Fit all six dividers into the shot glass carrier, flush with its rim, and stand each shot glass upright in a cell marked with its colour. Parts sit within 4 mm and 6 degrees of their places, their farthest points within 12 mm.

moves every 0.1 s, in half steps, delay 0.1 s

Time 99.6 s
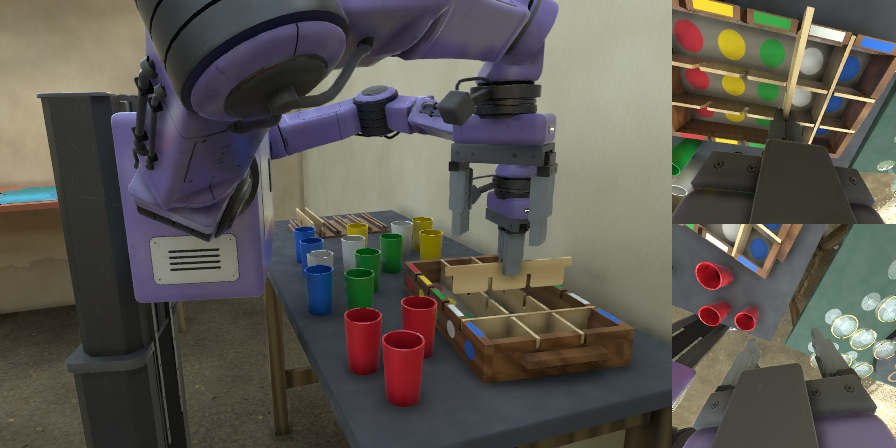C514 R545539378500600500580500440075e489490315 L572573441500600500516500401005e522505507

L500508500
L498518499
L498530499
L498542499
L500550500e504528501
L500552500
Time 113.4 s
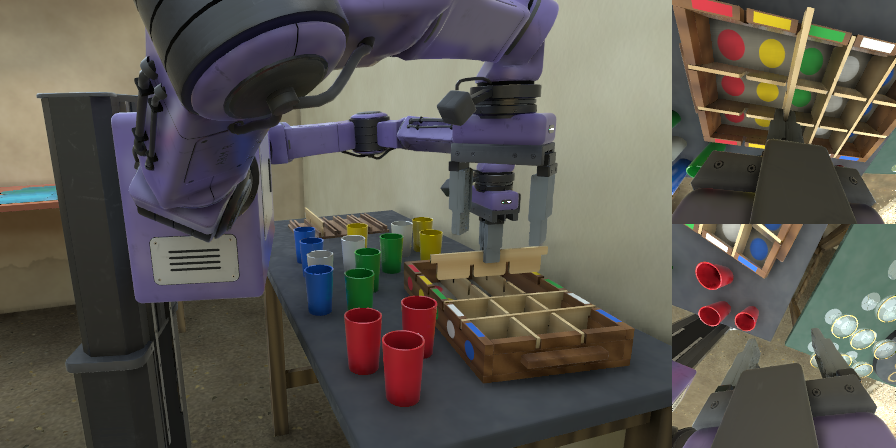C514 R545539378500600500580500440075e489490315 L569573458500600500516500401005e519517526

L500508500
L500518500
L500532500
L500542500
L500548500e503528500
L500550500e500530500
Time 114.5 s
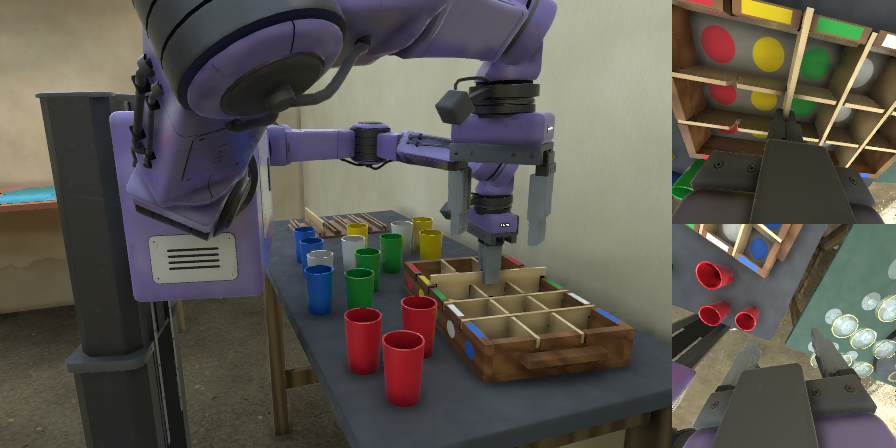C514 R545539378500600500580500440075e490489315 L569583458500600499516499401005e519523525

hold
L502516501
hold
hold
L502516501
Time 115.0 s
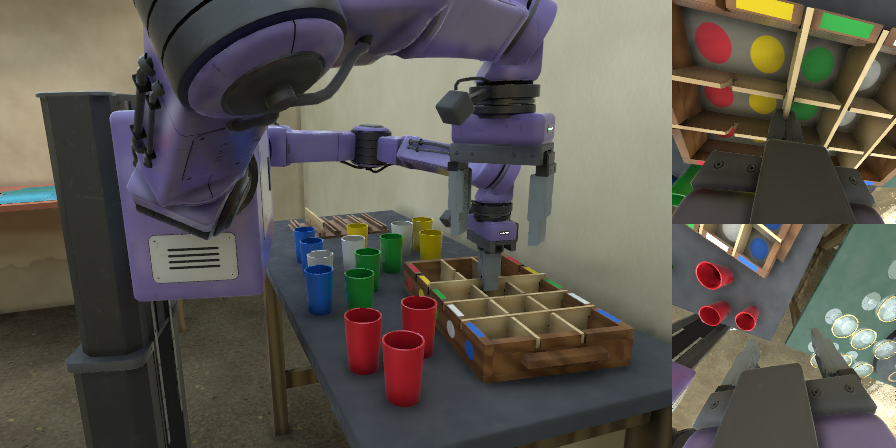C514 R545539378500600500580500440075e489490315 L569586458500600500517500401005e519524525

L502522501
L502528501
L502532501
L502522501
L502512501
L502508501
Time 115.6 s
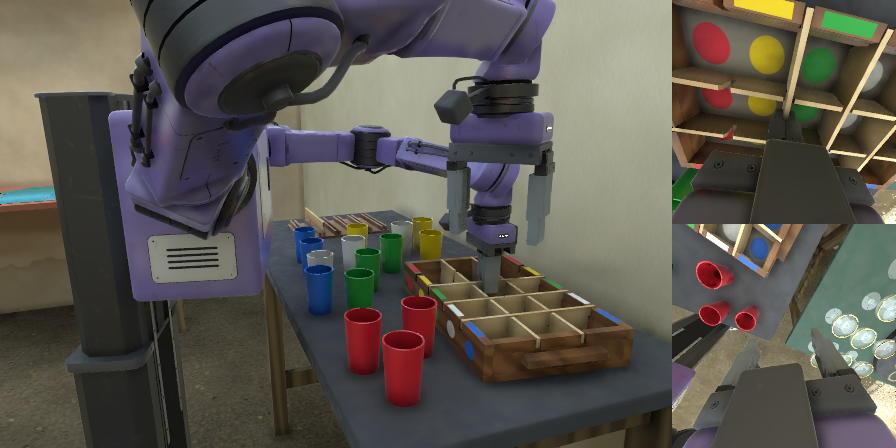C514 R544539378500600500580500440075e489490315 L569588458501600500516500401005e519525525

L502504501
hold
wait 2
L502510501
L502518501
L502526501
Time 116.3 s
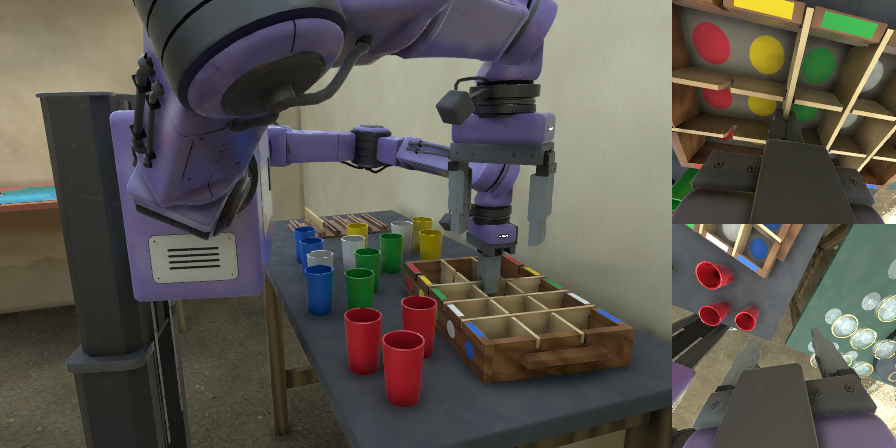C514 R545539378500600500580500440075e489490315 L569588458501600500516500401005e519525525

L502532501
hold
hold
L502520501
L502510501e500510500
L502504501
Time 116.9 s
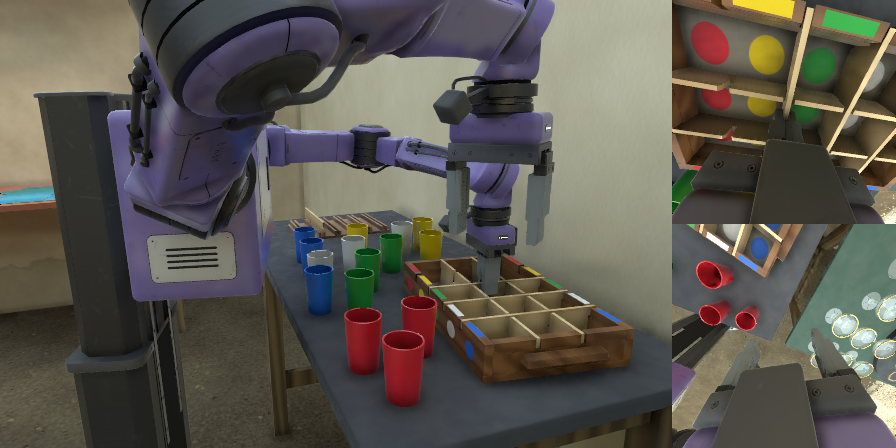C514 R544539378500600500580500440075e490490315 L569588458501600500516500401005e519525525

L502500501
L502498501
hold
hold
hold
L502498501500500503538
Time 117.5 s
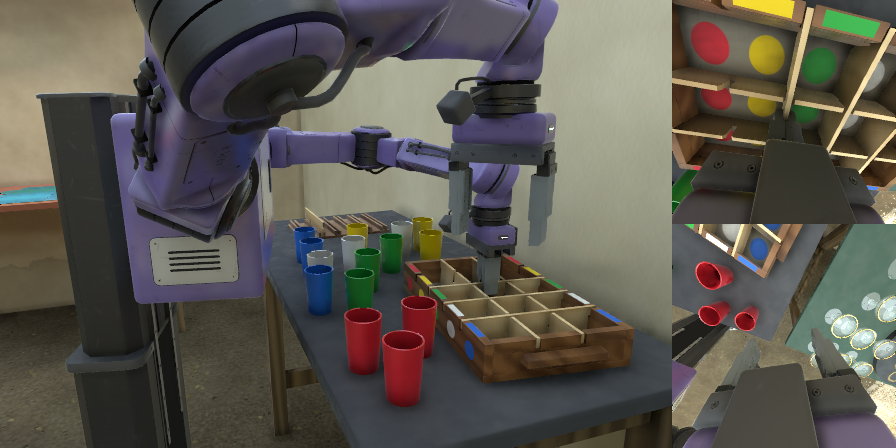C514 R545539378500600500580500440075e489490315 L569588458501600500516500401005e519525525

hold
hold
L500500500
L500486500
L499462502
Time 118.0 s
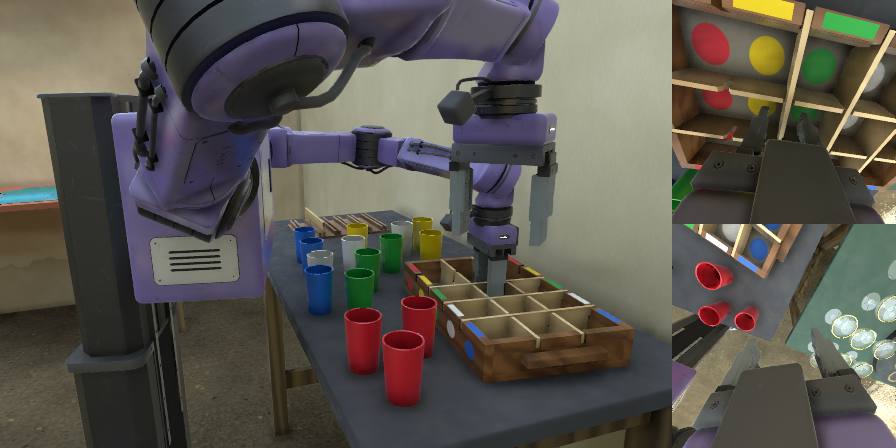C514 R545539378500600500580500440075e489490315 L569588458500600500516500401043e519525525

L492434512500504500500e491468519
L481410531500510500500e481460540
L465412562500520500500e466464566
L448438593500530500500e447478594
L434466615500538500500e431492607
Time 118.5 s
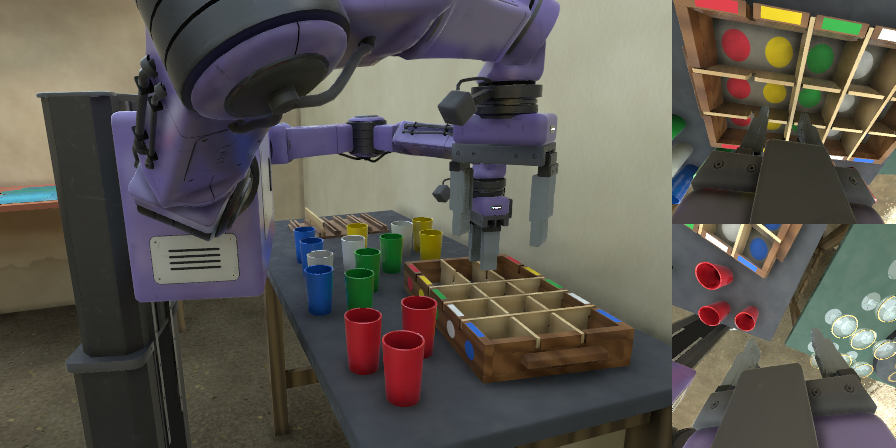C514 R545539378500600500580500440075e489490315 L566574463501600500510500401043e517519530

L427486627502542501500e415508617
L425496631502544501500
L424498633500544503500
L423500634500544503500e385514596
L421500633502544501500e376514588
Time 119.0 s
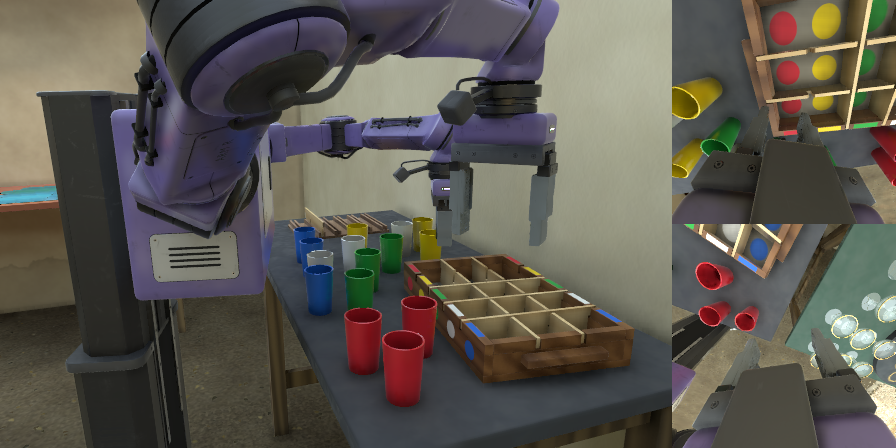C514 R545539378500600500580500440075e489489315 L552571488501600499482500402043e501519551

L421502633502544501500e369514577
L421500633502544501500
L423500634502544501500
L423500634502544501500
L421500633502544501500
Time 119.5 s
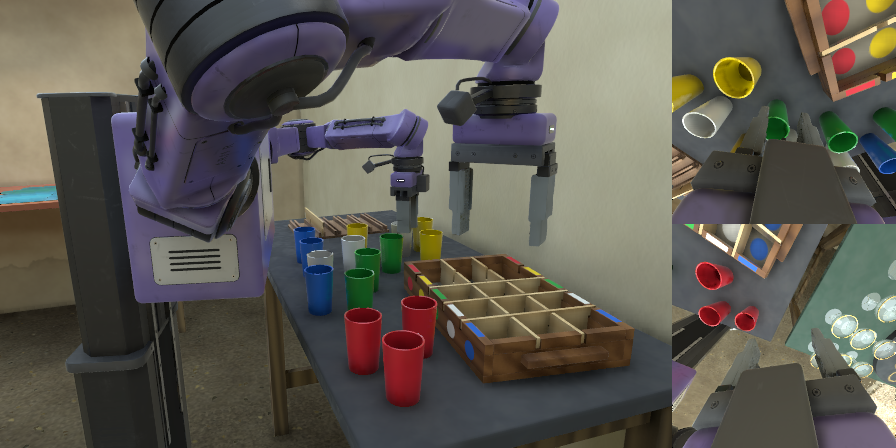C514 R545539378500600500580500440075e489490315 L537571514501600499454500411043e475521567

L421500633502544501500
L421500633502544501500
L421500633502544501500
L423500632502544501500e373494482
L424500633502544501500
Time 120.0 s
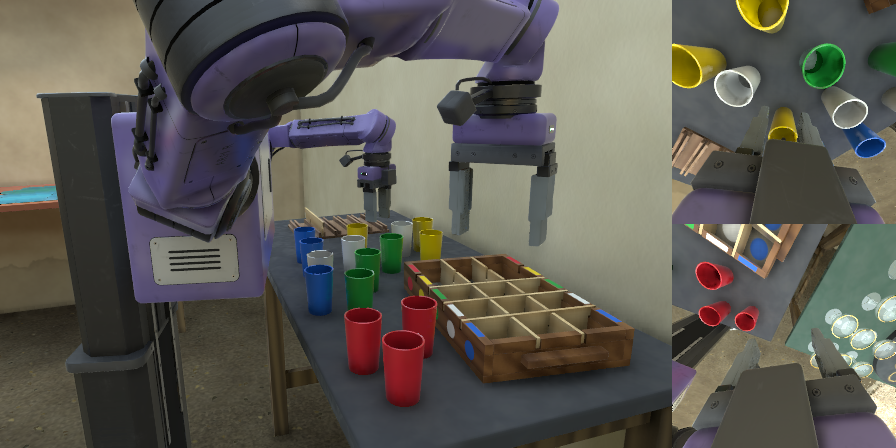C514 R545539378500600500580500440075e489490315 L522571540501600499430500429043e446521570

L423500634502544501500
L423500634502544501500
L421500633502544501500
L423500632502544501500
L423500632502540501500
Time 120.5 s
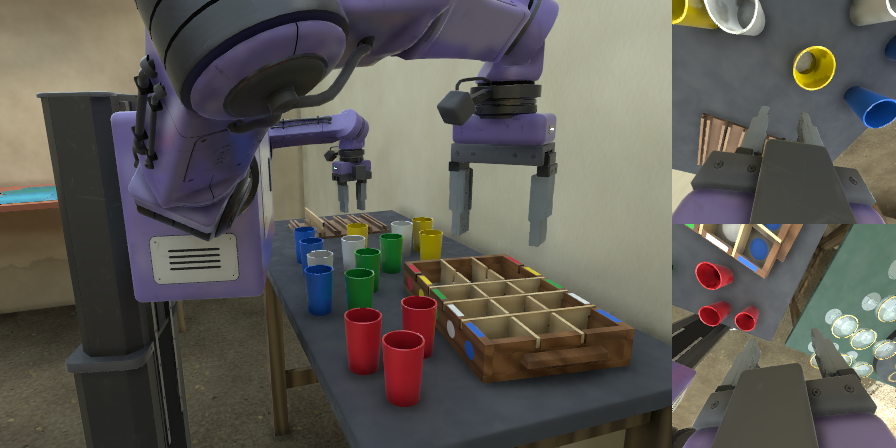C514 R545539378500600500580500440075e489490315 L508571566500600499412500453043e425521565

L423500632502534501500
L423500632502524501500
L423498632
L424498630
L425498631
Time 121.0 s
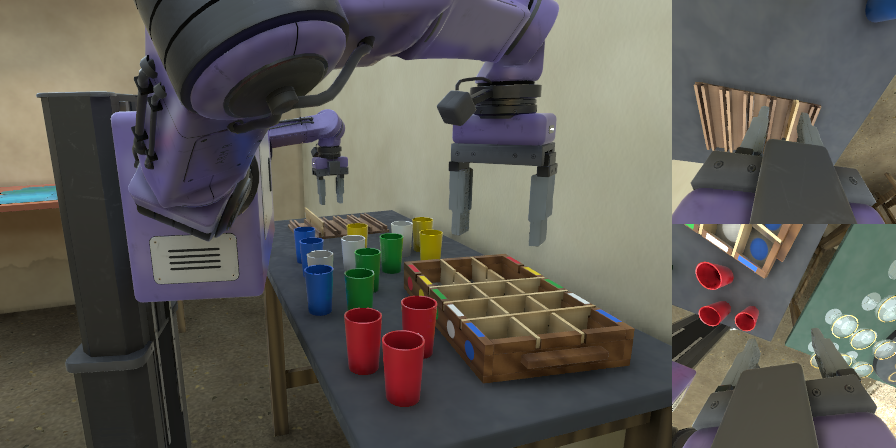C514 R545539378500600500580500440075e489490315 L493571592500600500405500470043e416525561

L432500621
L439500603
L456500575
L475500544
hold
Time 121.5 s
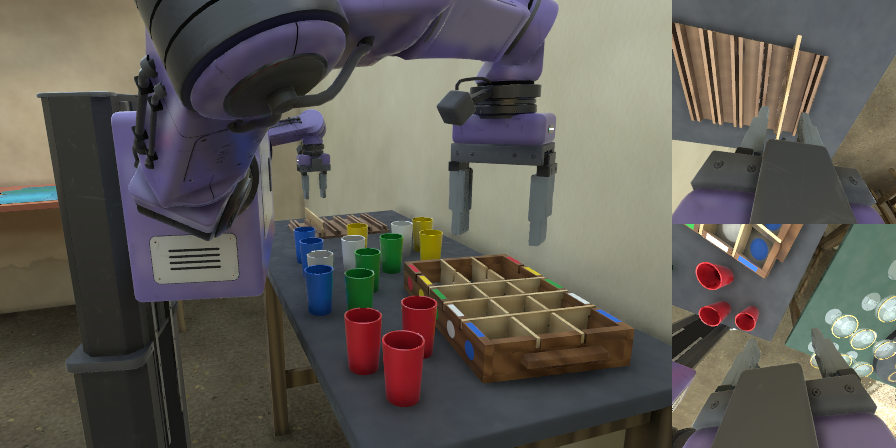C514 R545539378500600500580500440075e489490315 L481571613500600499405500470043e416526560

hold
L500498503500500500500
L500498500
hold
hold
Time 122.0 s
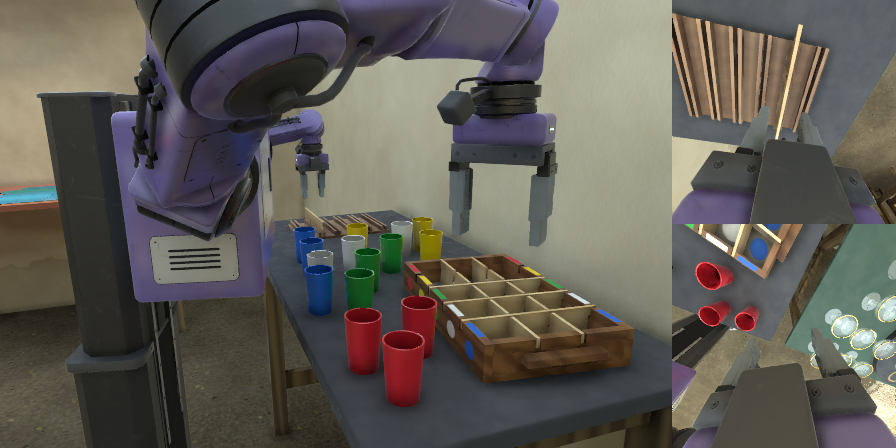C514 R545539378500600500580500440075e489490315 L480570614500600500404500470043e416527561

L501518498
L501540498
L501570498
L501588498
L500588497e497528495
L498576499
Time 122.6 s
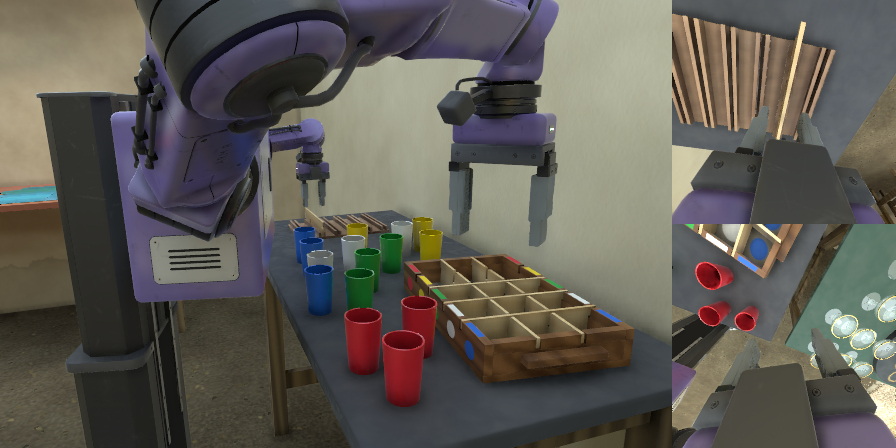C514 R545539378500600500580500440075e489490315 L480579614500600500404500470043e416528560

L498550499
hold
hold
hold
hold
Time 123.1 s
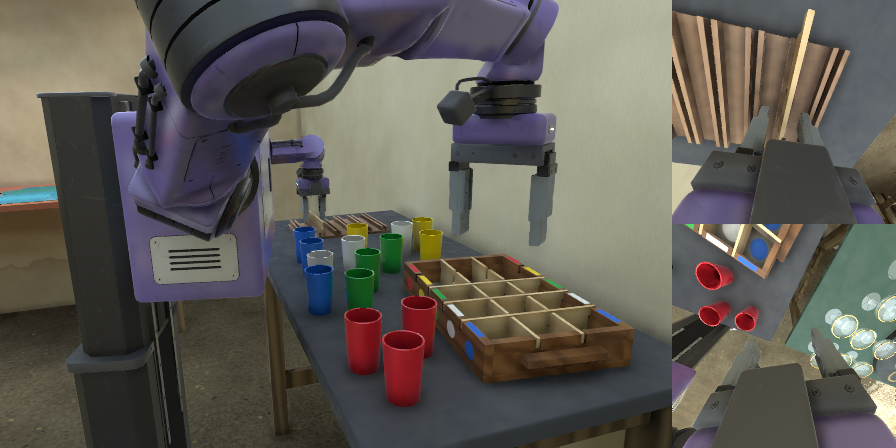C514 R545539378500600500580500440075e489490315 L480589614500600500405500470043e416532560

L500500500500500500460
L500500500500500500460
L500498500500500500472
hold
L501494498
